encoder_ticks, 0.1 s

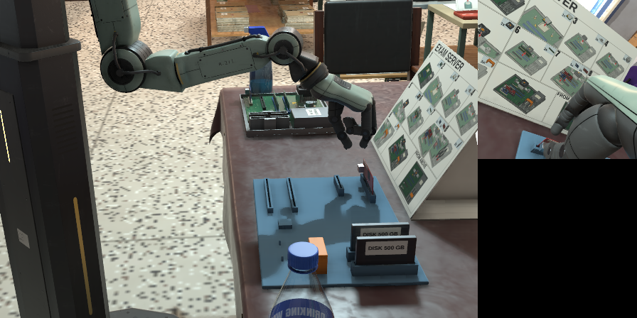R joints 53 0 105 -2 -60 7, 410 -412 875, 11 -8 -99, 51 -85 12, 4, tips 19 40 148, 21 73 151, 8 52 90, -13 49 79. Torso joints 730. Base. Camera -669 -1157 1398, 64 66 -40, 71 -70 -2
2650,2043,3240,2021,1363,2133,4,19,40,148,21,73,151,8,52,90,-13,49,79,730,0,0,2048

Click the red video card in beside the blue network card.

2704,2075,3189,2056,1389,2075,4,20,39,148,21,74,150,8,52,90,-13,49,79,730,0,0,2048
